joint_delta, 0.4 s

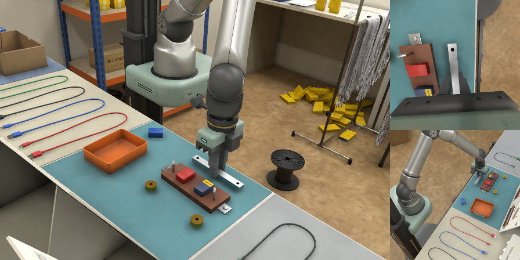R joints 6 42 -33 106 33 42 -57, 476 -256 820, 0 1 -100, -1 100 1, 17. Torso joints 476. Base. Camera 896 -790 1337, -58 62 -52, 71 71 5

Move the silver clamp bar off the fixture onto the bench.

R503505505501504493496483 B500500500
